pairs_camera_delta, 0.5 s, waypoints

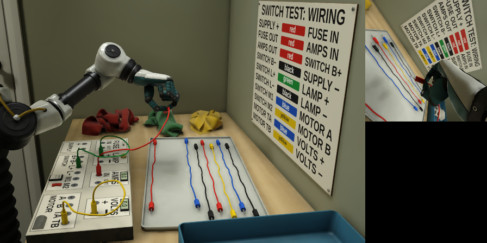R -37 -30 1087, 37 93 -3, 91 -36 19, 0, tips 17 36 106, 19 52 108, 7 45 63, -10 42 56, -22 42 50. Base. Camera 503, 0 -95 -31

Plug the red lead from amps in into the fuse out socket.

position x=+1 y=+0 z=+0 rotation rx=+0.1 ry=+0.0 rz=+0.1 thumb thumb_x=+1 thumb_y=+5 thumb_z=-3 index index_x=+1 index_y=-6 index_z=-3 middle middle_x=+0 middle_y=-1 middle_z=+1 ring ring_x=+0 ring_y=+0 ring_z=+0 little little_x=+0 little_y=+0 little_z=+0 | base forward=-23 left=+38 turn_left=+0.0
